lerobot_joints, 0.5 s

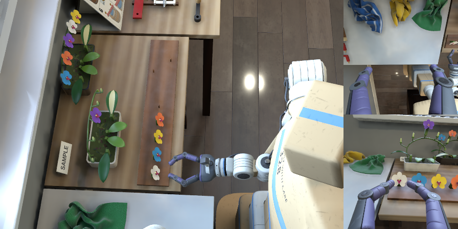R joints -8 6 -54 104 57 -11 83, 414 -132 76, 98 -3 -21, -3 -100 0, 27, tips 0 -22 146, 0 22 146. L joints 141 6 -146 59 -85 64 -150, 452 281 388, 0 0 -100, 0 -100 0, 126, tips 0 75 146, 0 -74 147. Torso joints 496. Base. Camera 322 420 1664, 6 -43 -90, -100 -3 -5
{"right_j1.pos": -7.7, "right_j2.pos": 5.7, "right_j3.pos": -54.4, "right_j4.pos": 104.5, "right_j5.pos": 57.1, "right_j6.pos": -11.2, "right_j7.pos": 83.5, "right_grip.pos": 21, "right_thumb_x.pos": 0.0, "right_thumb_y.pos": -21.9, "right_thumb_z.pos": 145.6, "right_index_x.pos": 0.0, "right_index_y.pos": 21.6, "right_index_z.pos": 146.4, "left_j1.pos": 141.1, "left_j2.pos": 6.4, "left_j3.pos": -146.2, "left_j4.pos": 59.5, "left_j5.pos": -84.6, "left_j6.pos": 64.2, "left_j7.pos": -150.4, "left_grip.pos": 100, "left_thumb_x.pos": 0.0, "left_thumb_y.pos": 74.5, "left_thumb_z.pos": 146.0, "left_index_x.pos": 0.0, "left_index_y.pos": -74.1, "left_index_z.pos": 146.5, "t1.pos": 496.4, "forward.pos": 0.0, "left.pos": 0.0, "turn_left.pos": 0.0}

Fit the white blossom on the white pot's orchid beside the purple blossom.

{"right_j1.pos": -8.0, "right_j2.pos": 5.4, "right_j3.pos": -54.6, "right_j4.pos": 102.7, "right_j5.pos": 56.7, "right_j6.pos": -9.9, "right_j7.pos": 84.8, "right_grip.pos": 21, "right_thumb_x.pos": 0.0, "right_thumb_y.pos": -21.1, "right_thumb_z.pos": 145.6, "right_index_x.pos": 0.0, "right_index_y.pos": 22.0, "right_index_z.pos": 146.4, "left_j1.pos": 141.1, "left_j2.pos": 6.4, "left_j3.pos": -146.2, "left_j4.pos": 59.4, "left_j5.pos": -84.6, "left_j6.pos": 64.2, "left_j7.pos": -150.4, "left_grip.pos": 100, "left_thumb_x.pos": 0.0, "left_thumb_y.pos": 74.5, "left_thumb_z.pos": 146.0, "left_index_x.pos": 0.0, "left_index_y.pos": -74.1, "left_index_z.pos": 146.5, "t1.pos": 496.4, "forward.pos": 0.0, "left.pos": -0.2, "turn_left.pos": 0.0}
